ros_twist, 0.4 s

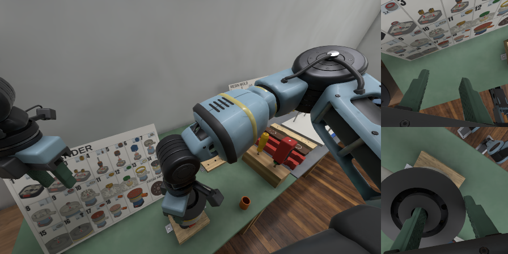R 338 -50 158, 0 -2 -100, -87 50 -1, 55. L 422 222 279, -1 0 -100, -32 -95 0, 44. Base. Head -16 36. Camera 167 -24 566, 77 -22 -59, -28 -96 0

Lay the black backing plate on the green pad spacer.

right_twist: {linear: {x: 0.000, y: 0.000, z: -0.006}, angular: {x: 0.00, y: 0.00, z: 0.00}}
right_gripper: {position: 0.042}
left_twist: {linear: {x: 0.000, y: 0.000, z: 0.000}, angular: {x: 0.00, y: 0.00, z: 0.00}}
left_gripper: {position: 0.044}
cmd_vel: {linear: {x: 0.000, y: 0.000}, angular: {z: 0.000}}
head: {pan: 0.00, tilt: 0.00}
